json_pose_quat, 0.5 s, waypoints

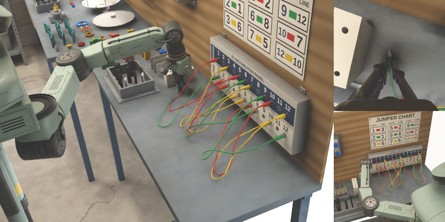R 795 226 20, 14 3 -99, 19 -98 0, 11. Base. Camera 177 -955 829, 34 75 -56, 88 -46 -9
{"arm": {"position": [0.795, 0.226, 0.020], "rotation": [0.009, -0.993, -0.096, -0.070], "gripper": 0.011}, "base": [0.000, 0.000, 0.000]}

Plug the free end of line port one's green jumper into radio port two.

{"arm": {"position": [0.783, 0.210, 0.180], "rotation": [0.005, -0.993, -0.095, -0.068], "gripper": 0.000}}
